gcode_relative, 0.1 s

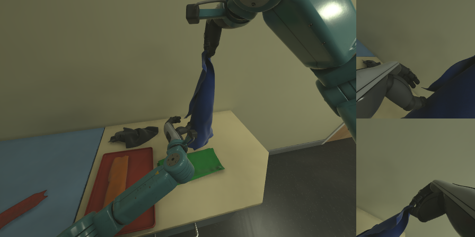R 541 -163 1292, 42 -6 -91, 90 -12 42, 0, tips 14 43 122, 21 55 125, 5 50 123. L 556 -98 1027, 73 -66 -21, -67 -74 0, 35, tips 15 -22 124, 21 -72 125, 4 -72 125. Base. Head -9 39. Camera 151 -13 1380, 77 -12 -63, -15 -99 0

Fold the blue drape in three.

T2 G91 G1 X1.9 Y-1.9 Z1.4
